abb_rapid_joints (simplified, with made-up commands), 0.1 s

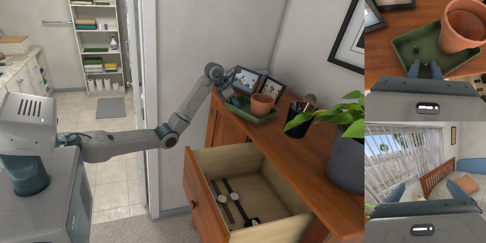R joints 42 116 128 52 -83 -102, 394 -572 1576, 70 -71 -7, -72 -69 -12, 110. L joints 77 14 69 -159 108 -10, 809 345 1374, 63 -15 -77, -20 -98 3, 30. Torso joints 816. Camera 299 -451 1848, 24 80 -54, 96 -26 5
T_ROB_R: MoveAbsJ [41.7,116.3,128.2,51.6,-83.3,-102.4], v10, fine, tool0;
T_ROB_R: g_MoveTo 110.0;
T_ROB_L: MoveAbsJ [77.1,14.2,69.0,-159.4,107.8,-10.3], v10, fine, tool0;
T_ROB_L: g_MoveTo 29.8;
Set_torso [815.6];

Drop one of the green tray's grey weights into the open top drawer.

T_ROB_L: MoveAbsJ [77.1,14.2,69.0,-159.5,107.8,-10.4], v10, fine, tool0;
T_ROB_L: g_MoveTo 0.0;
